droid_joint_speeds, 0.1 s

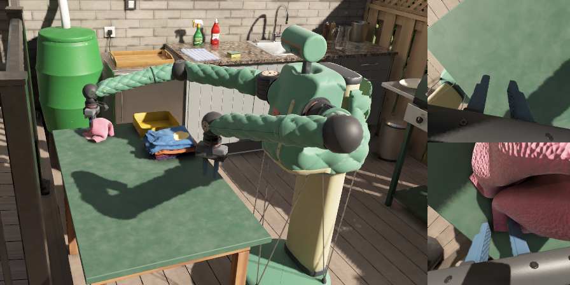R joints 83 61 -96 59 -87 78 -153, 856 -760 820, 0 0 -100, 50 87 0, 27. L joints 123 51 -122 130 -78 74 -64, 588 200 1010, 0 0 -100, 71 -71 0, 30. Torso joints 624. Base. Camera 1232 1521 1856, -40 -81 -44, -91 41 7

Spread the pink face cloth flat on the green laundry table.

[-0.01, -0.01, 0.00, -0.02, 0.00, -0.01, -0.01, 0.75, 0.00, 0.00, 0.00, 0.00, 0.00, 0.00, 0.00, 0.73, 0.000, 0.000, 0.000, 0.00]
